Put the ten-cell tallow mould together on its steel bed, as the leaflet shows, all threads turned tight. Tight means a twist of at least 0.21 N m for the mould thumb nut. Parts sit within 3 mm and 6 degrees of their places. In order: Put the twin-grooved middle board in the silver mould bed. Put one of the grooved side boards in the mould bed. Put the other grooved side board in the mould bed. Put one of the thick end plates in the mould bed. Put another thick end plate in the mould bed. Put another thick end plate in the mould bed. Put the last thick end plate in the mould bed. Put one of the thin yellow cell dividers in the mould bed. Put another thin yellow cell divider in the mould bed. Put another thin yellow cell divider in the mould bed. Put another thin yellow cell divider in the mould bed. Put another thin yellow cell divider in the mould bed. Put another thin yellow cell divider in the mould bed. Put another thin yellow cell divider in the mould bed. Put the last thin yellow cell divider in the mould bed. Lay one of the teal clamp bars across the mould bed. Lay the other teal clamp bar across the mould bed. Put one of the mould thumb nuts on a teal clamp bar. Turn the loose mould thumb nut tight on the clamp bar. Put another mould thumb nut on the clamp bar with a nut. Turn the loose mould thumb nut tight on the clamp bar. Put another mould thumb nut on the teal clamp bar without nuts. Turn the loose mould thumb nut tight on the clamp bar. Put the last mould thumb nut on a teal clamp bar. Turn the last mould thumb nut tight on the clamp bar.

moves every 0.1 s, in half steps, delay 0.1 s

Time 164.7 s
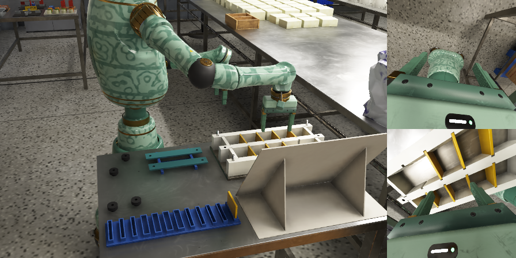C529 R571669543501600505400501502086e502605518 L532689662499600501523501403110e469649692

R398500429511548499500
R403498426513550498500
R410496424513550498500
R415496417512552495500
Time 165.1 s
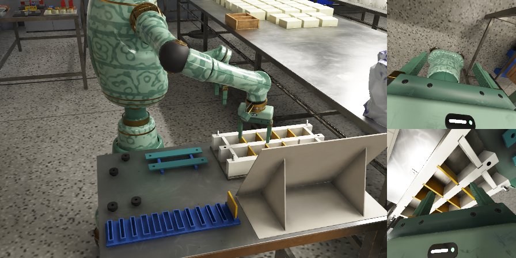C529 R549669527506599511407501537086e483583504 L532688662500600501523501403110e469649692

R420496406511554493500e461410503
R424496398509554492500e453450500
R429498398508550494500
R433500396506548492500
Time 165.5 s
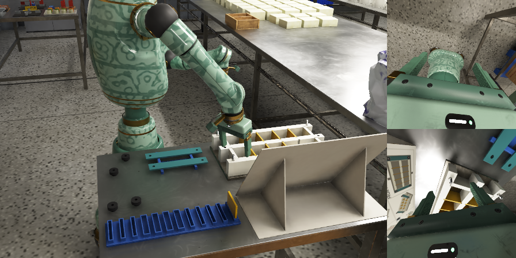C529 R532668507517597515429501571086e474561504 L532689662499600501523501403110e469649692

R438500394505544491500
R439500393504542493500
R442500393504542493500
R453498395504540493500
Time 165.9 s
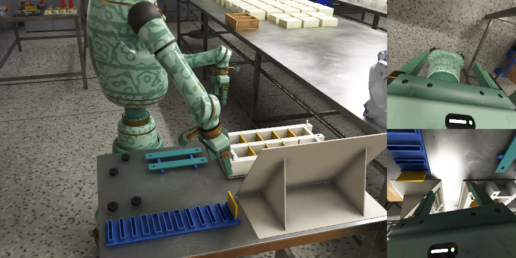C529 R518668484528595512458501591086e464561503 L532688662500600501523501403110e469649692

R498498407501526496500e504538493
R545500425498510499500e538550493
R567508452e554554496
R566516478
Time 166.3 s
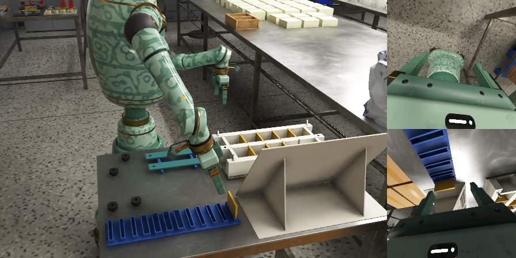C529 R516668463533594508477500597086e464569501 L532688662500600501523501403110e469649692

R541524492
R514528499
R504518501
hold
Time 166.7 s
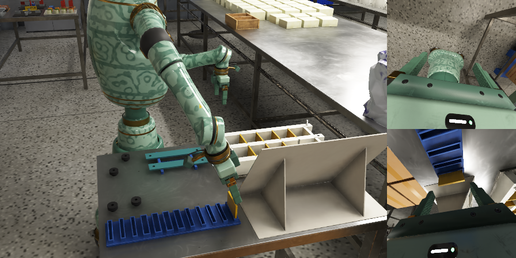C529 R526673459533594507477501597086e472578502 L532688662500600501523501403110e469649692

hold
hold
hold
R504514501
R506530502
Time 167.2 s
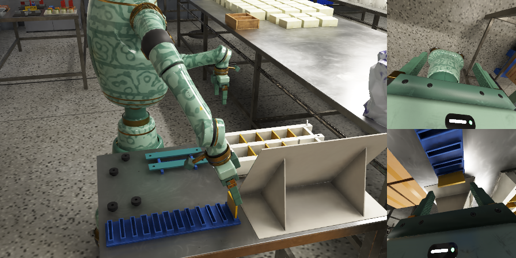C529 R526674460533594507477501597086e473578502 L532688662500600501523501403110e469649692

R504536501
R500536500
R499532502
R500524500
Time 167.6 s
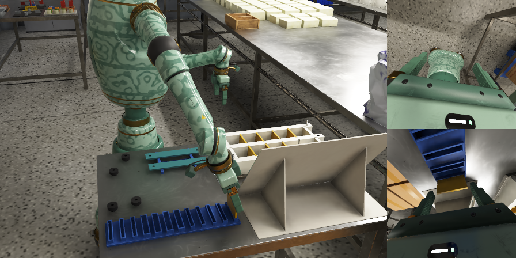C529 R527681460533594507477501597086e477584503 L532689662500600501523501403110e469649692

R500514500
R500504500500500500460
R499500502500500500460
R499498502500500500460
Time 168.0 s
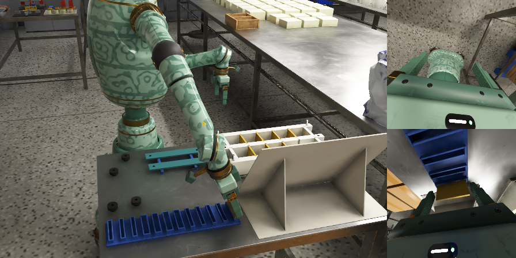C529 R527685460533594507477501597086e480587504 L532688662500600501523501403110e469649692

hold
hold
hold
R500498500500500500460
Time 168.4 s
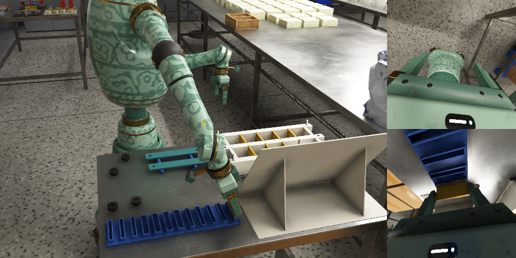C529 R527685460533594507477501597071e480587503 L532689662500600501523501403110e469649692

R500500500500500500490
R500496500500500500490
R497474500500500500490
R494450500
R486428498
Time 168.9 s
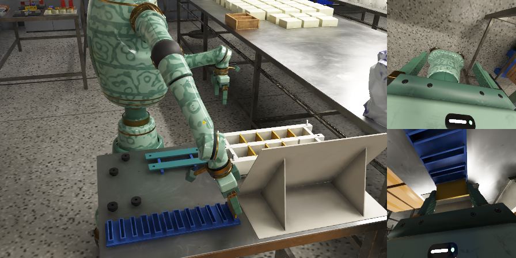C529 R527683460533594507477501597070e478585503 L532689662500600501523501403110e469649692

R477418499
R467422514
R459436536
R451462566
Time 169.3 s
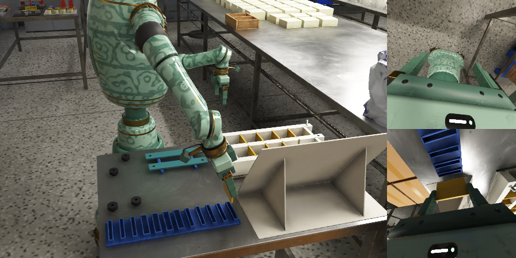C529 R522666461533594507477501597070e467571501 L532689662500600501523501403110e469649692

R445490590e441440513
R449514585
R460530568503500500500
R472546545
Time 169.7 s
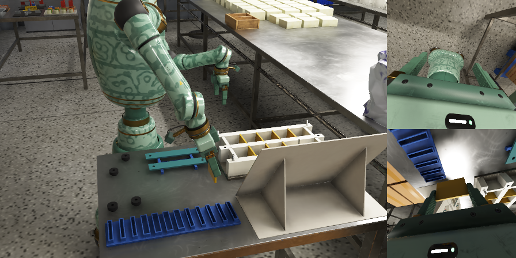C529 R512663477533594506477502597070e455558504 L532689662500600501523501403110e469649692

R482558527
R491562513
R496560505
R499550502
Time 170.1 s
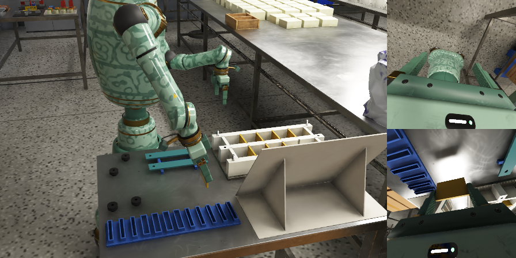C529 R507675484534594508477500597070e456563502 L532688662500600501523501403110e469649692

R499536502
R499518502
hold
hold
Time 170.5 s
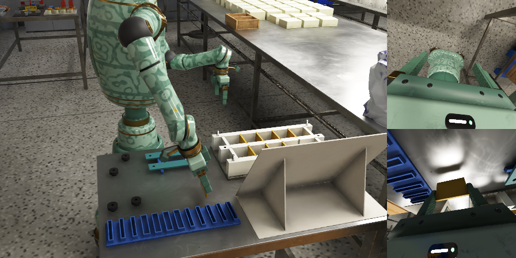C529 R507683484533594507477500597070e458570501 L532688662500600501523501403110e469649692

R498498499
R498500499
R500504500
R500508500
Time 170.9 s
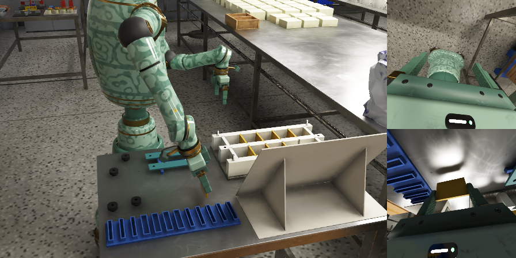C529 R507684484533594507477500597070e458570501 L532688662500600501523501403110e469649692

R500510500
R499508502
R499504502
R500504500
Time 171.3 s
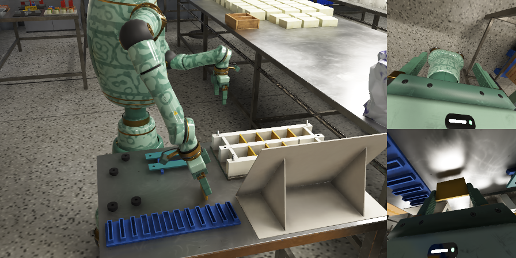C529 R507686484533594507477500597070e459572501 L532689662500600501523501403110e469649692

R500504500
R498504499
R498504499
R499504502
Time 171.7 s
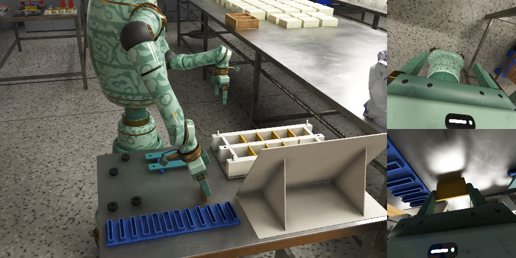C529 R507687484533594507477500597070e459573501 L532688662500600501523501403110e469649692

R499498502
hold
hold
R500500500
hold
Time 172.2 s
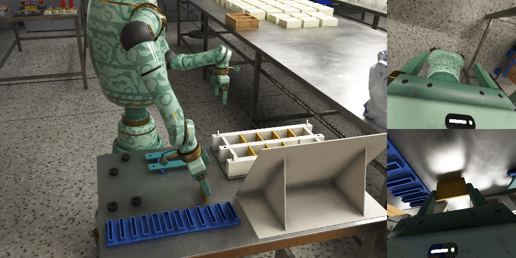C529 R507687484533594507477500597070e459573501 L532689662500600501523501403110e469649692

hold
R500500500500500500521
hold
hold
R499498502
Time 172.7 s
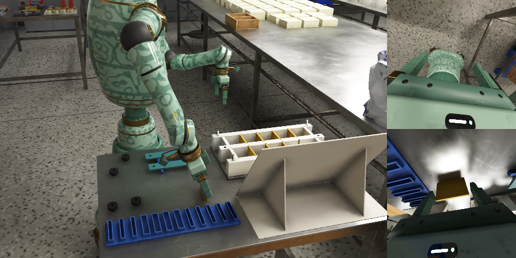C529 R507687484533594507477500597092e459573501 L532689662500600501523501403110e469649692

R499490502
R500472500
R500456500
R499446502
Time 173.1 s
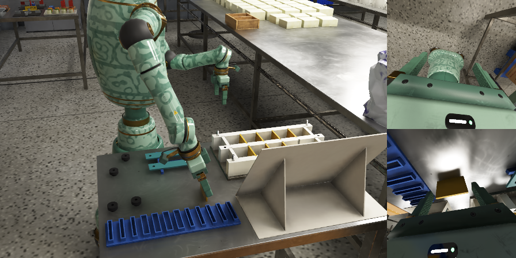C529 R507684484533594507477501597091e458570501 L532689662500600501523501403110e469649692

R499442502499496502460
R499444502499484504460
R497454503499468507460
R497474503497450510460
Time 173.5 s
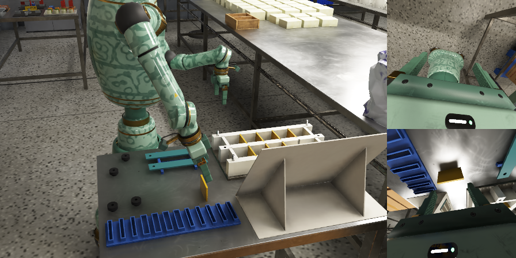C529 R507672484531595508472501596059e457560503 L532688662500600501523501403110e469649692

R497492503494434513465
R497500503492430512500e518510497
R496500502491430511500
R496500502488430511500
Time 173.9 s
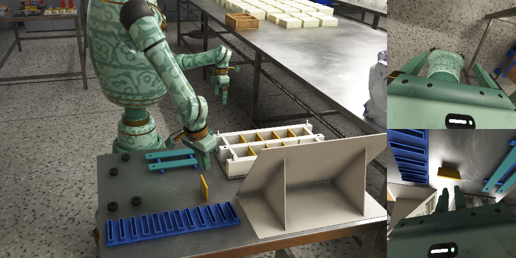C529 R506669485517597515432501573015e460559503 L532689662500600501523501403110e469649692

R497502500487430510500
R498502499485430505500
R500500497483430504500
R498500496485430503500e504496501
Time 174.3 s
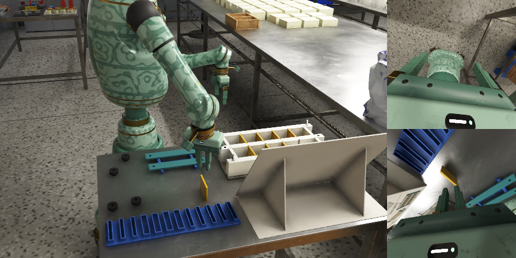C529 R506669485503599510404500527015e464559503 L532689662500600501523501403110e469649692

R500508497486438501500
R501522498490456499500
R500532500494474498500
R498534499
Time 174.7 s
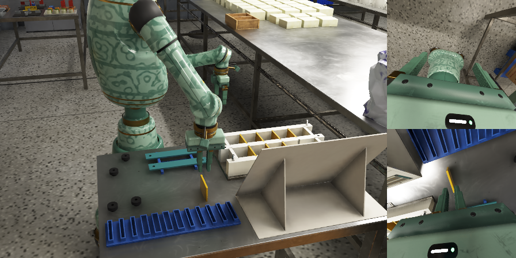C529 R506671484499600500402500481015e466560503 L532688662500600501523501403110e469649692

R498528499
hold
hold
hold
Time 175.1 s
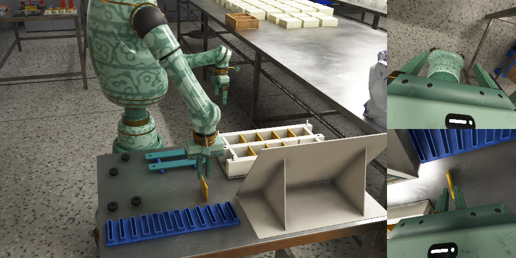C529 R506677484500600499403500477015e468563503 L532689662500600501523501403110e469649692

hold
R500500500
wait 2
R502512501499500502500
R502526501
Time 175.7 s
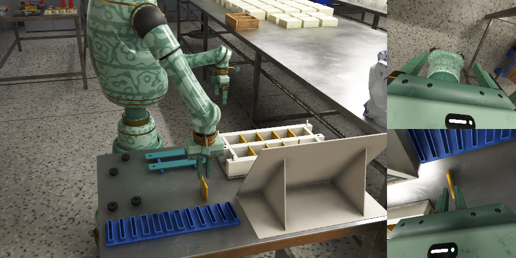C529 R506677484500600499403500477015e468563503 L532689662500600501523501403110e469649692

R502534501
R500536500
R498530499
R497520500
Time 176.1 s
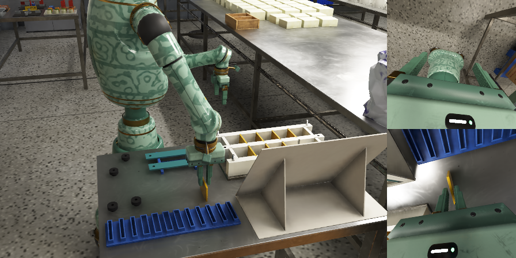C529 R507684484500600499403499477015e471569502 L532689662500600501523501403110e469649692

R499510502
hold
hold
hold
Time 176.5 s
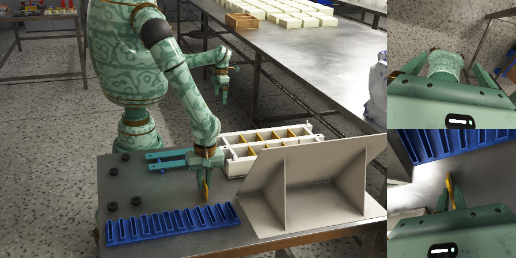C529 R506687484500600499403499477015e472571502 L532688662500600501523501403110e469649692

R500500500500500500485
hold
hold
hold
R500488500
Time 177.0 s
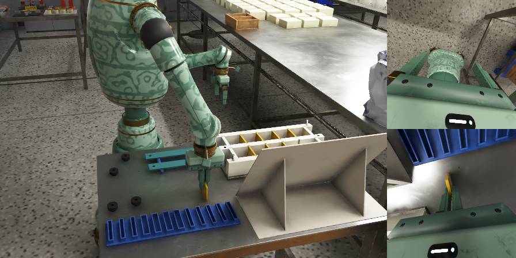C529 R506687484500600499403499477005e472571502 L532688662500600501523501403110e469649692

R500466500
R500444500
R499428502
R499422502e464448509
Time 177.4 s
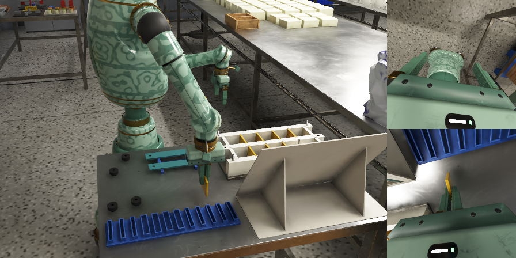C529 R507680484500600498403500477005e470566503 L532689662500600501523501403110e469649692

R500426500
R500440500
R500458500
R499476502
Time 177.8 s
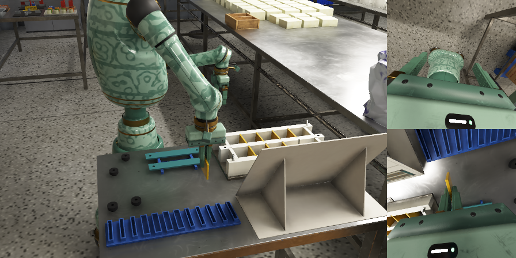C529 R506665484500600498403499477005e463555505 L532688662500600501523501403110e469649692

R499490502
R500496500
hold
hold
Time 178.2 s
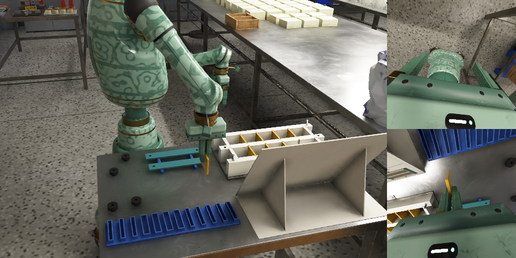C529 R506661484500600499403499477005e462553505 L532688662500600501523501403110e469649692

B501501500
B505504500
B511508500
B516513500
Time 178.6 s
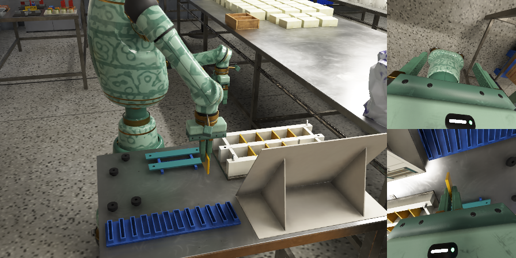C529 R507662485500600499403500477005e463553506 L533688663500600501523501403110e470649693

B521517501
B525519501
B527521501
B529523501
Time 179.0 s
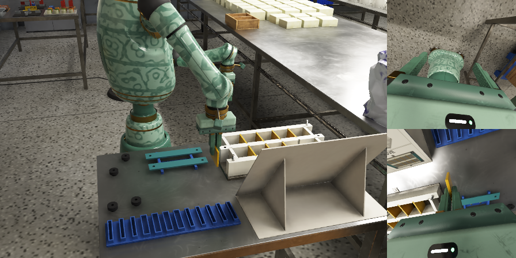C529 R516661496500600499403499477005e471553515 L541688674500600501523501403110e477649702

B531524500
B531524500
B529523501
B527522501
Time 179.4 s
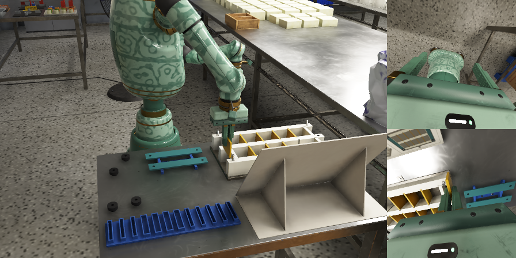C529 R527661509500600499403499477005e481553528 L552689687500600501523501403110e487649715

B524519501
B520515500
B515512500
B509508500
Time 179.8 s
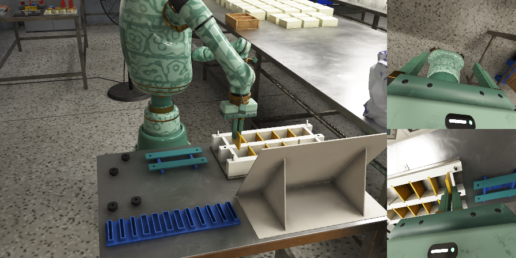C529 R535661519499600499403499477005e490553539 L560689697499600501523501403110e495649726

hold
hold
hold
hold
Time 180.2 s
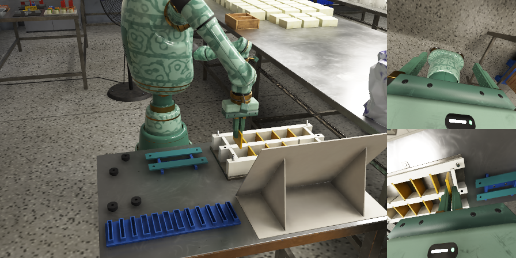C529 R536662520500600499403499477005e492553542 L561688699500600501523501403110e497649729

hold
hold
hold
R523500507
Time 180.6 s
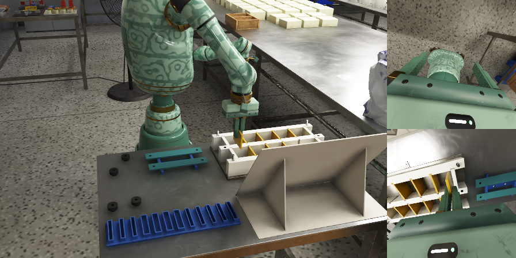C529 R536661521500600499403499477005e492553542 L561688699500600501523501403110e497649729

R552498513
R581500519
R606500524
R617500526
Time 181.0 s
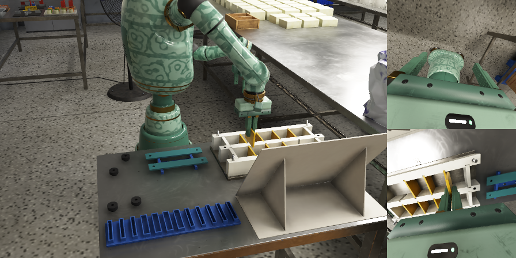C529 R550661524499600499403499477005e497557541 L561688699500600501523501403110e497649728

R620500529
R620500529500500497500
R619500527
R610500525
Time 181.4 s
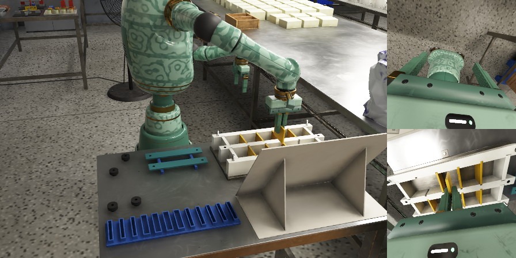C529 R576662530499600499403499477005e509574540 L561688699500600501523501403110e497649728

R597502522e570602538
R577512521
R557524517
R530532507
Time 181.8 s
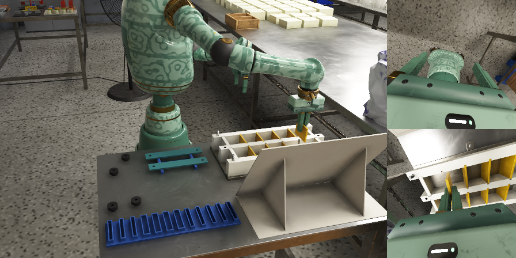C529 R595664535500600500403500477005e524597547 L561689699500600501523501403110e497649728

R512528502
R503516500
hold
hold
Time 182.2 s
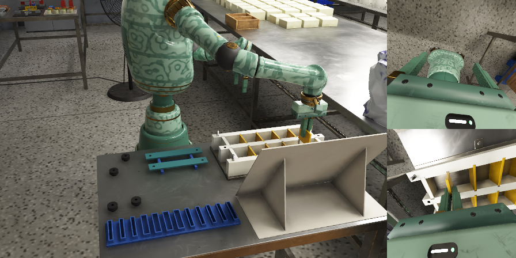C529 R598669535500600499403500477005e528601551 L561688699500600501523501403110e497649729

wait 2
R500504500
R503510500
R503514500
R500512500
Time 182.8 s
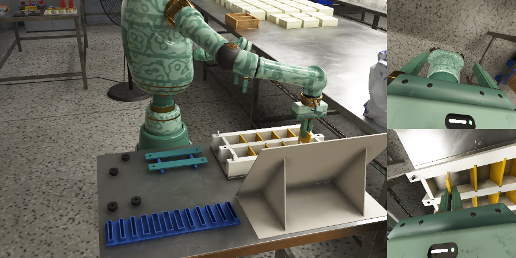C529 R598670535500600499403500477005e529602552 L561688699500600501523501403110e497649729

R497508500
R500502500
hold
hold
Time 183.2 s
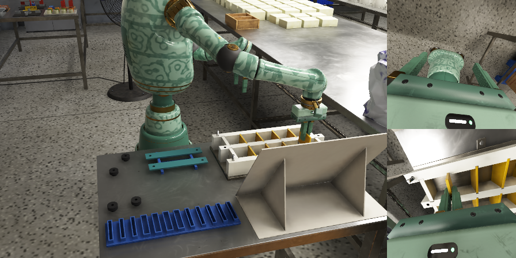C529 R598672535500600499403500477005e529603552 L561688699500600501523501403110e497649728

hold
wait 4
R500516500
R500536500
R502544501
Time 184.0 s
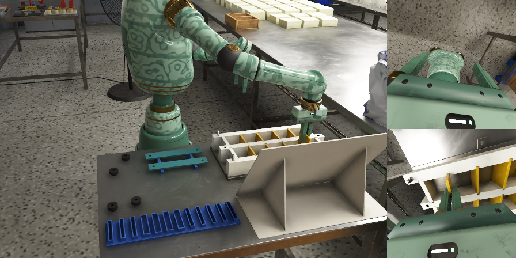C529 R598675535500600499403500477005e530604553 L561688699500600501523501403110e497649728

R502542501
R500534500
R500524500
R500512500
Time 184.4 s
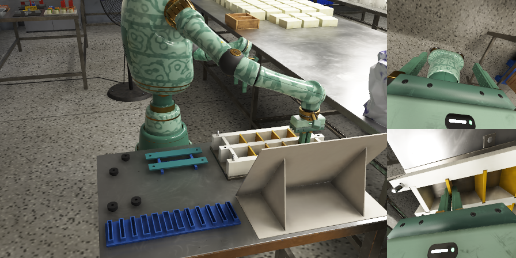C529 R598683535500600499403500477005e532608556 L561688699500600501523501403110e497649728

R500502500500502500510
hold
R500500500500500500500
hold
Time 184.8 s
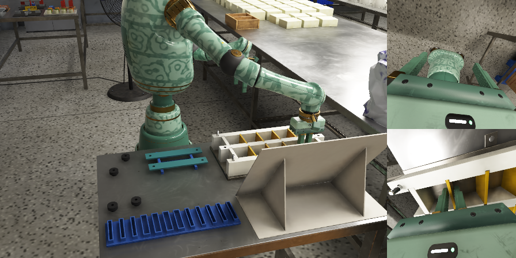C529 R598685535500600499403500478015e532609557 L561689699500600501523501403110e497649729

R499494502
R500476500
R500458500
R497442500
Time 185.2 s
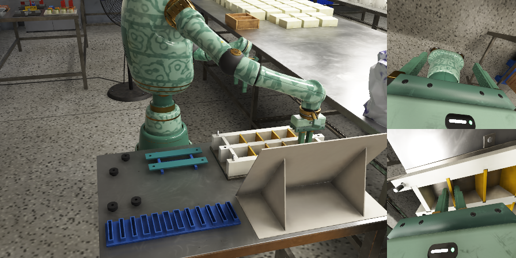C529 R599681535500600499403500478015e532608556 L561689699500600501523501403110e497649729

R497436500
R500448500
R500466500
R500484500
